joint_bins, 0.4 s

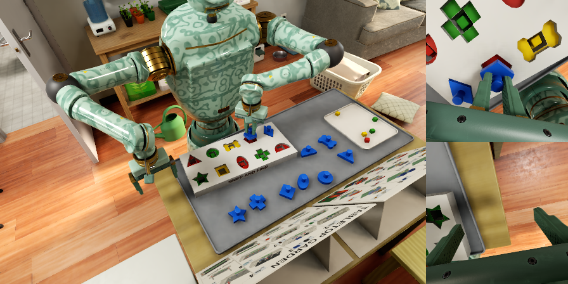R joints 151 73 -146 116 -110 91 -172, 440 -399 121, 0 0 -100, 1 -100 0, 110. L joints 104 14 -99 118 117 -98 81, 371 5 83, -1 0 -100, -80 -60 1, 17. Torso joints 218. Base. Camera 959 -399 789, -63 26 -73, 46 88 -9

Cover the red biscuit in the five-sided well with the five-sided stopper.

128 128 128 128 128 128 128 255 126 127 126 126 125 130 129 0 128 128 128 128
